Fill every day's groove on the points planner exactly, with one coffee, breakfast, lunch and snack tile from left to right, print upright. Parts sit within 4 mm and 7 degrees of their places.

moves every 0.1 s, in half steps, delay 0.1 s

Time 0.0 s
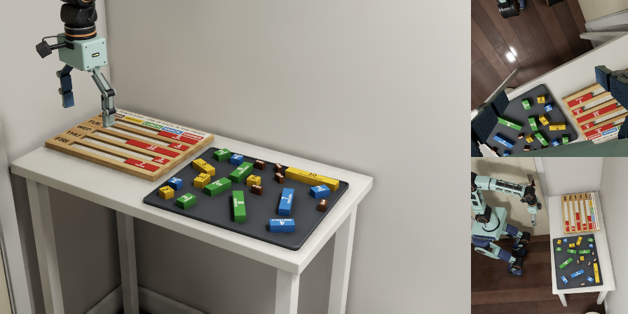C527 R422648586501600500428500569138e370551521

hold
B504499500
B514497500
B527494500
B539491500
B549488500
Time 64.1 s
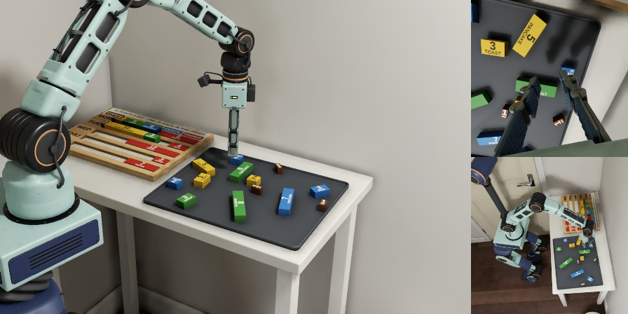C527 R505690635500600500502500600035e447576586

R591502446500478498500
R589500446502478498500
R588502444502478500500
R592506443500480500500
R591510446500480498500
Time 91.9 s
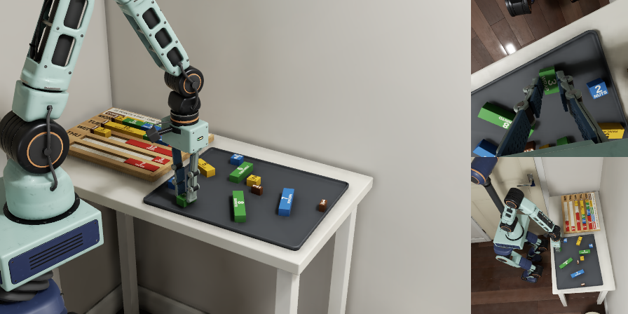C527 R474696591500600500425500566025e433556560

R485466524500512500500
R469474547498522500500
R453480569498532500500
R445488579500538500500
R446494581502540500500
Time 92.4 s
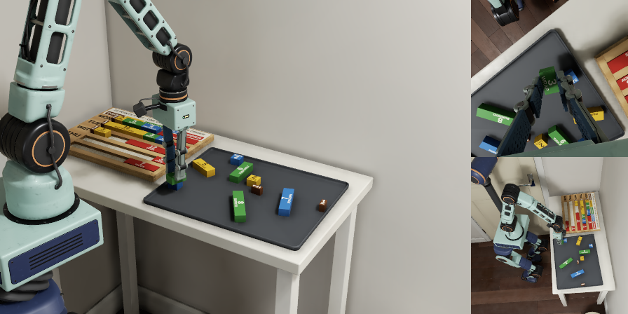C527 R466688603501600499439501579025e425554559

R444496584502540502500
R442498584500540502500
R444502582500540502500
R444502584502540500500
R444500582502540500500
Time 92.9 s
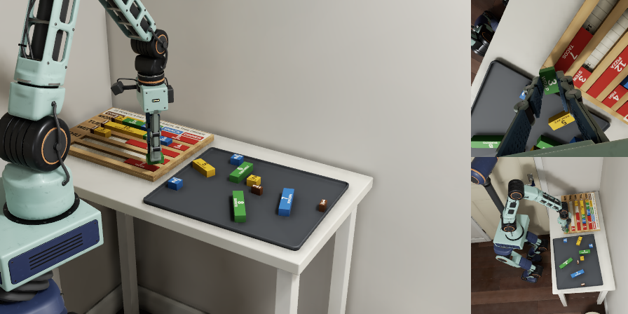C527 R449688629500600500477500597025e420557572

R444500582500540500500
R444500584500540502500
R444500584502540502500
R446502581502540500500
R444504582502540500500
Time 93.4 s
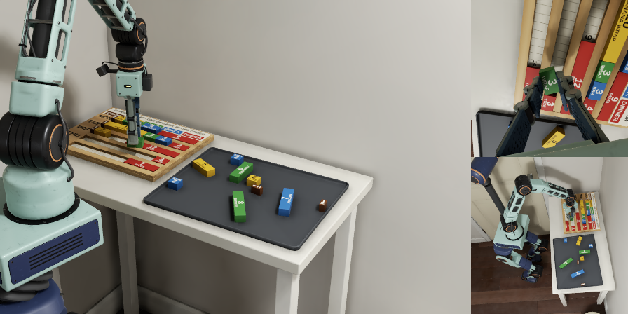C527 R436687649500600500511500599025e416562583

R442508584500540500500
R446508581500538500500
R452510572502534500500
R459510558502528500500
R474506540502520500500
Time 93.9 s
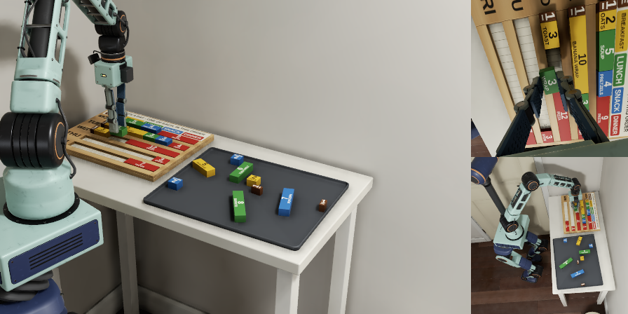C527 R421690671500600499544501590025e408572597

R485504524502512500500
R494502509
hold
hold
hold
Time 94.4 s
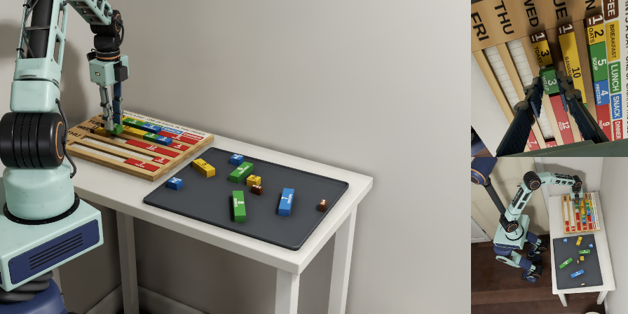C527 R419691675501600500551500586025e405575601

R500508500
R498516500
R498520500
R498520500
R498520500
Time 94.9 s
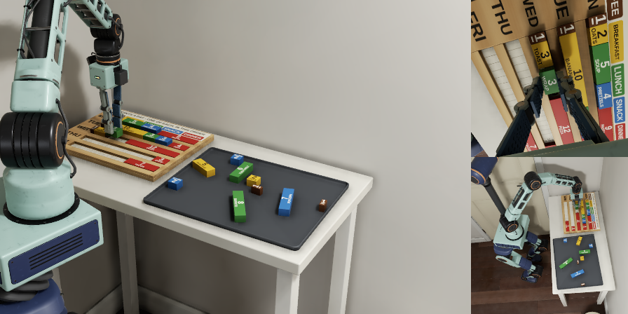C527 R418694675501600500551500586025e405576602

R498516500
R498510500
R500506500500498500510
hold
R500502500
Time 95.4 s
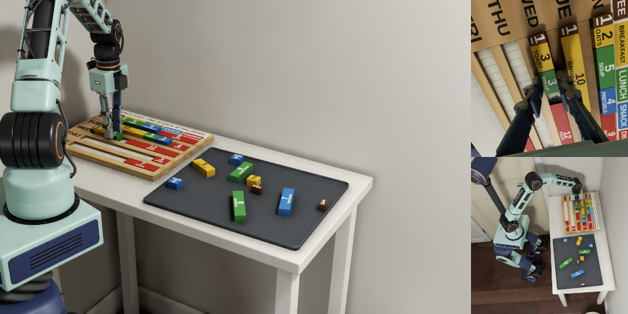C527 R418697675501600500550500586028e405578604

hold
R500496500
R500482500
R502468500
R514470497
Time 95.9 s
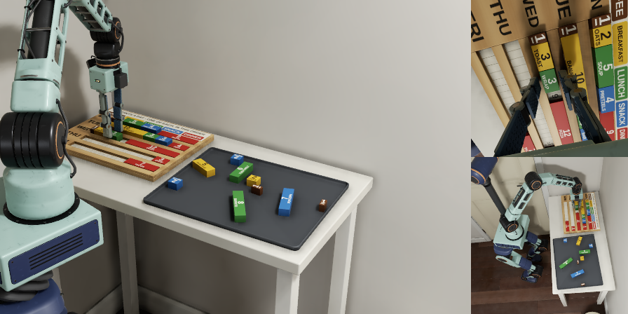C527 R418695675501600500550500586035e405577603

R528480490
R555488482
R580490475500498502500
R596494469500496502500
R597496467500496500500
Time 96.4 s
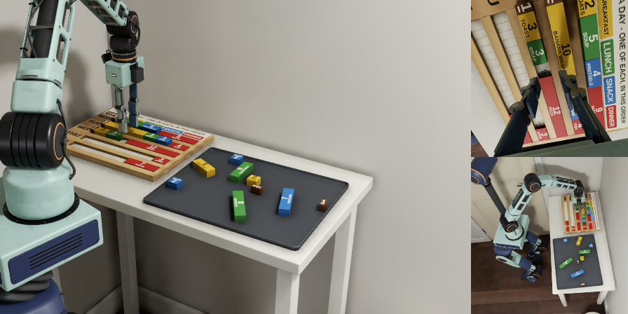C527 R432690671500600500549500587035e410574599

R597498467
R597500467500498500500
R597502467500496500500
R597500467
R596500469500496498500
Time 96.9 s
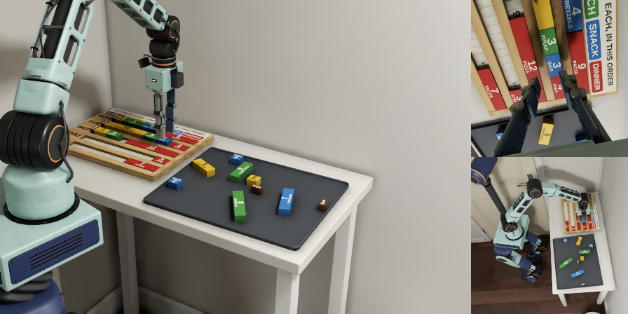C527 R459690661500600500547500588035e422573596

R598500469
R595502467500498500500
R597506467500496500500
R597512467
R594514470500498500500
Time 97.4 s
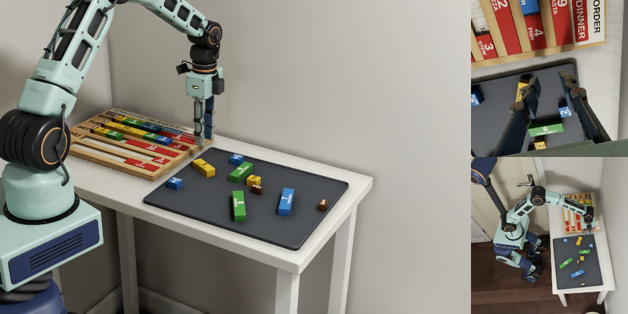C527 R485690652500600500544500590035e435576594

R584514472500498498500
R569514477502498498500
R546510486
R528508490500498500500
R511504496
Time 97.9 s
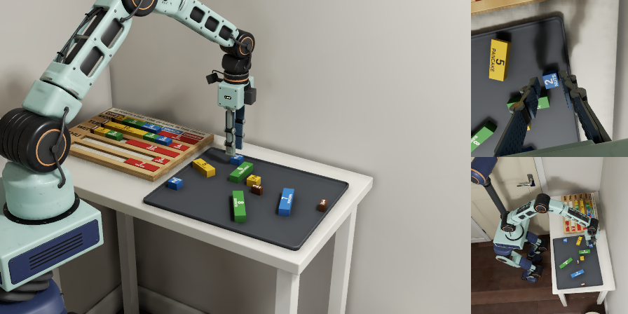C527 R504694645500600500542500591035e447582593

R504502499
R500500500
hold
R500502500e505498495
R500514500500502500500
R500526500
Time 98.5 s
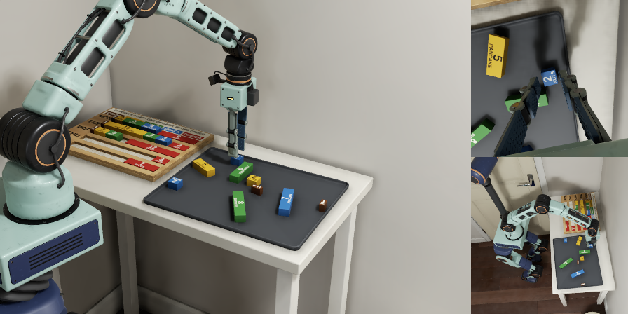C527 R505694645500600500542500591035e448582593

R498524500500502500500
R500512500500502500479
R500504500
hold
hold
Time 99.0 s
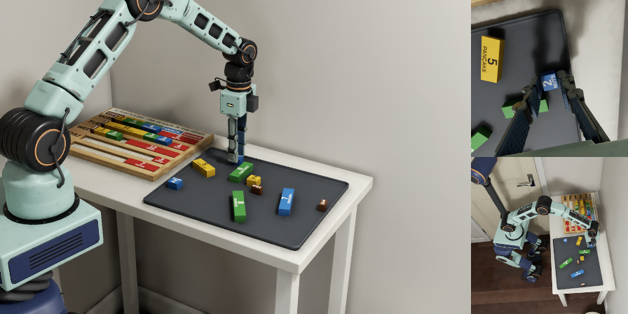C527 R505699645500600500543500590026e449584594

R500498500
R500480500
R500460500500498500500
R492458502500490500500
R481468506500478500500
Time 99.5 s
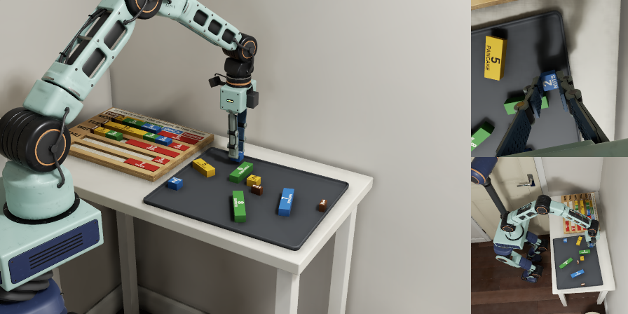C527 R505695645500600500543500590025e448582593

R462476512500458500500
R446480516500442500500
R439486519500434500500
R437492520500430500500
R437498520500428500500
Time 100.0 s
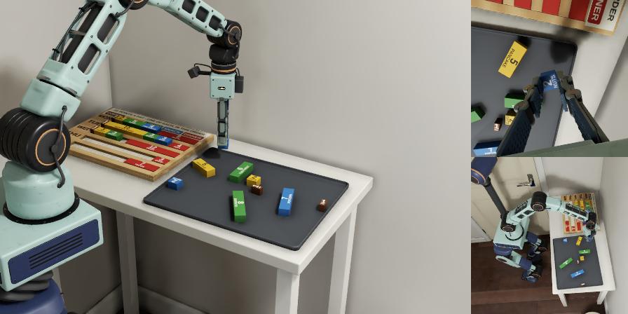C527 R494688649500600500502500600025e444576590

R437500520500428502500
R437500520500428502500
R437500520500430502500
R435498520500430500500
R437498520500430500500
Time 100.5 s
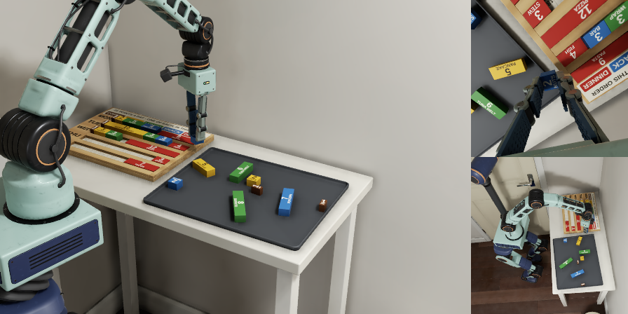C527 R476688654500600500438500578025e440573588

R437500520500430502500
R437502520500430502500
R437500520502428502500
R437498520502430500500
R437500520500430500500
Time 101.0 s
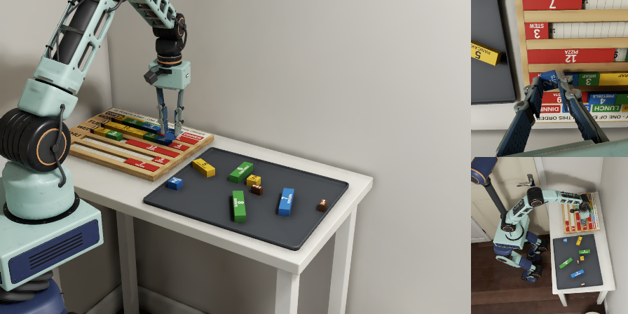C527 R459688660500600500402500522025e437572588

R435500520500428500500
R437502520500428502500
R436504518500430502500
R437506520500430502500
R437508520502430500500
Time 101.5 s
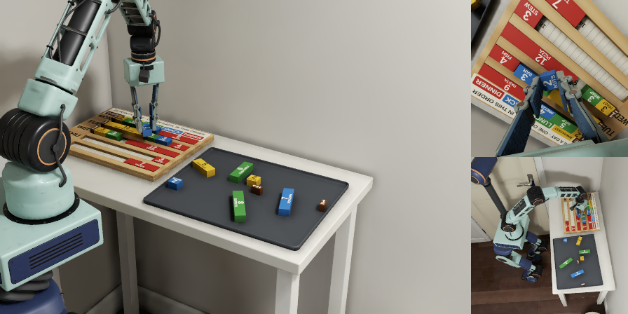C527 R441688666500600500411500455025e435573591

R445510518502438500500
R456510514500450500500
R470506511500466502500
R481504506500480502500
R490502502500490500500
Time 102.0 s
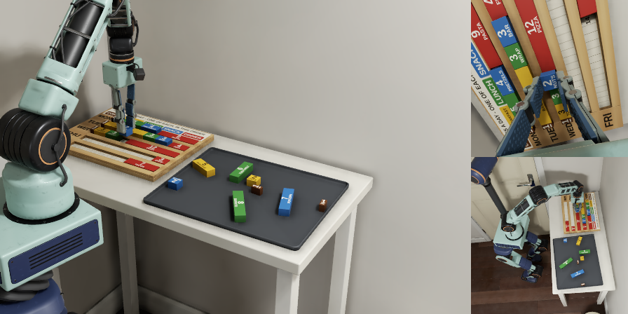C527 R427690670500600500445500417025e434576595

hold
hold
hold
hold
R502506500
R502514500
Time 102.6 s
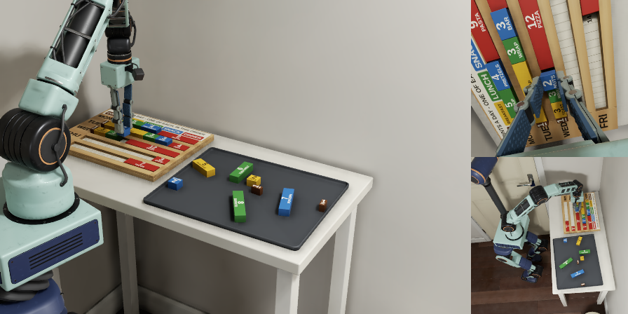C527 R426691670500600500449500414025e434576595

R498516502
R497514503
R498514500
R500516500
R500516500
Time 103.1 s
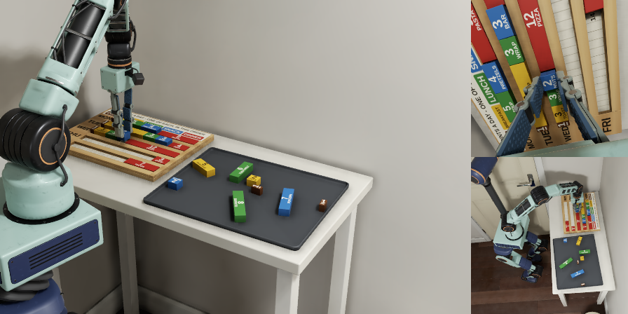C527 R426695671500600500449500414025e435578597

R500514500
hold
hold
R500502500500500500510
hold
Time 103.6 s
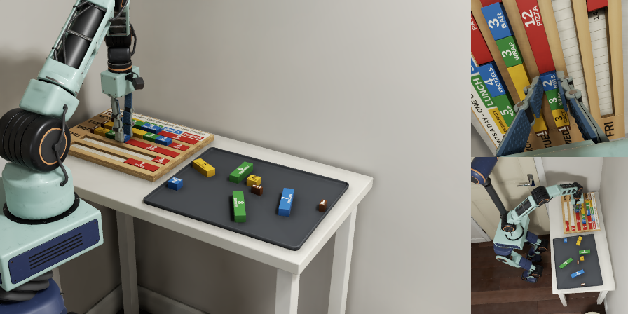C527 R426697671500600500449500414025e435579598

hold
hold
R500496500
R500482500
R502468498
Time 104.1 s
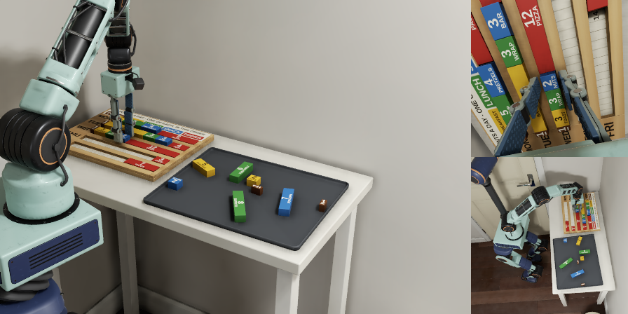C527 R426697671500600500449500414035e435579598

R512470491
R527480484
R551488469500498500500
R574490454
R586494445500496500500e541484452
